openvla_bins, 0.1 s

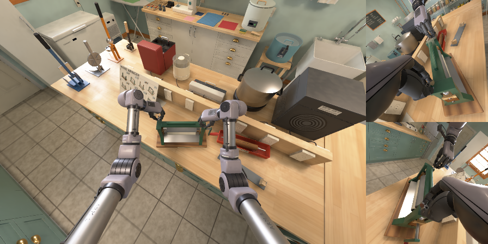R 130 23 729, -5 51 86, -96 -25 9, 9, tips 15 35 125, 21 58 125, 5 59 125, -12 43 56, -28 40 51. L -151 -22 754, 5 52 86, -97 24 -9, 9, tips 15 -34 125, 21 -58 125, 5 -59 126, -12 -43 55, -28 -40 50. Base. Head 0 60. Camera 902, 0 -50 -87

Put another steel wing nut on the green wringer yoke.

128 129 130 128 128 128 0 128 128 128 128 128 128 128 128 128 128 128 128 128 128 128 128 129 130 128 128 128 0 128 128 128 128 128 128 128 128 128 128 128 128 128 128 128 128 128 128 128 128
